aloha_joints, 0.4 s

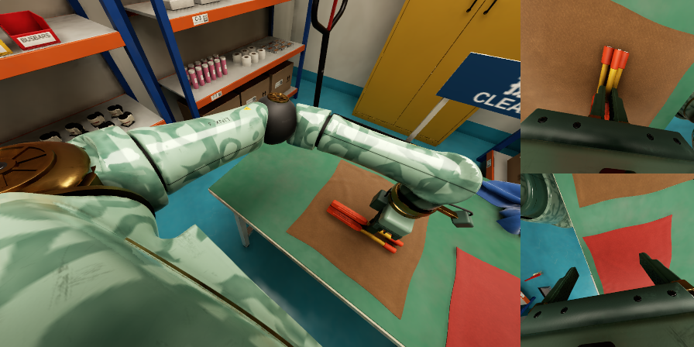R joints 99 73 -77 133 138 -121 11, 382 -301 952, 0 0 -100, 100 1 0, 110. L joints 92 0 -91 81 113 -106 26, 472 -71 837, 0 0 -100, -100 -1 0, 9. Torso joints 240. Base. Head 40 53. Camera 166 47 1266, 47 39 -80, 64 -77 0
[1.602, -0.007, -1.583, 1.421, 1.978, -1.855, 0.462, 0.08, 1.720, 1.278, -1.337, 2.319, 2.400, -2.117, 0.194, 1.00, 0.240, 0.000, 0.000, 0.000, 0.693, 0.920]

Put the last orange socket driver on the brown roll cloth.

[1.594, -0.009, -1.585, 1.415, 1.969, -1.850, 0.456, 0.00, 1.720, 1.278, -1.337, 2.320, 2.400, -2.117, 0.194, 1.00, 0.240, 0.000, 0.000, 0.000, 0.693, 0.920]
